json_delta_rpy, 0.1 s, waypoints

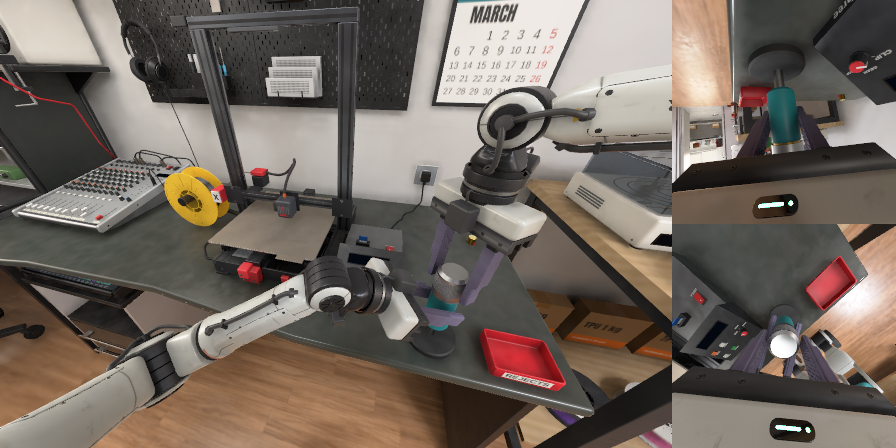R 468 -113 901, 0 0 -100, -81 -59 0, 62. L 472 -122 830, 40 -78 -48, 89 45 0, 47. Base. Camera 157 20 1201, 81 19 -55, 22 -97 0

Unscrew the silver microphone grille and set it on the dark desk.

{"right": {"position": {"x": 0.4, "y": -0.5, "z": -0.1}, "rotation": {"roll": 0.0, "pitch": 0.0, "yaw": -0.3}, "grip": 0.30}, "left": {"position": {"x": 0.2, "y": 0.0, "z": 0.2}, "rotation": {"roll": -0.1, "pitch": 0.3, "yaw": 0.1}, "grip": 0.27}, "base": {"forward": 0.0, "left": 0.1, "turn_left": 0.0}}
